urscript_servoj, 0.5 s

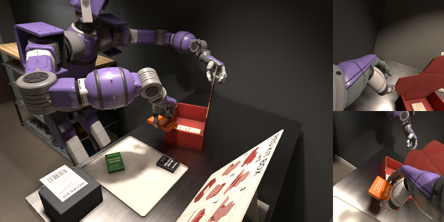R joints 106 44 -82 93 108 -62 -39, 513 -90 114, 0 1 -100, 15 99 0, 53, tips 16 12 124, 24 81 126, 6 81 125, -10 43 56. L joints 97 70 -74 95 95 -32 51, 603 263 185, 21 -74 -64, -96 -27 0, 26, tips 15 -27 124, 24 -67 125, 6 -67 125, -10 -40 66. Torso joints 457. Base. Camera 818 -703 558, -37 78 -50, 89 46 5
servoj([1.8474, 0.7750, -1.4383, 1.6179, 1.8764, -1.0904, -0.6755]) # right
rq_move(114) # right
set_thumb([0.016, 0.012, 0.124]) # right
set_index([0.024, 0.081, 0.126]) # right
set_middle([0.006, 0.081, 0.125]) # right
set_ring([-0.010, 0.043, 0.056]) # right
servoj([1.6868, 1.2292, -1.2887, 1.6574, 1.6541, -0.5636, 0.8980]) # left
rq_move(187) # left
set_thumb([0.015, -0.027, 0.124]) # left
set_index([0.024, -0.067, 0.125]) # left
set_middle([0.006, -0.067, 0.125]) # left
set_ring([-0.010, -0.040, 0.066]) # left
set_torso([0.457])
set_base([0.000, 0.000, 0.0000])

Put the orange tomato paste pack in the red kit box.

servoj([1.8617, 0.3255, -1.4165, 1.0948, 1.9511, -1.2348, -0.9920]) # right
rq_move(152) # right
set_thumb([0.016, 0.027, 0.123]) # right
set_index([0.024, 0.076, 0.125]) # right
set_middle([0.006, 0.071, 0.124]) # right
servoj([1.6887, 1.2303, -1.2879, 1.6590, 1.6545, -0.5658, 0.8989]) # left
set_thumb([0.015, -0.026, 0.124]) # left
set_torso([0.456])
set_base([0.000, 0.000, -0.0001])
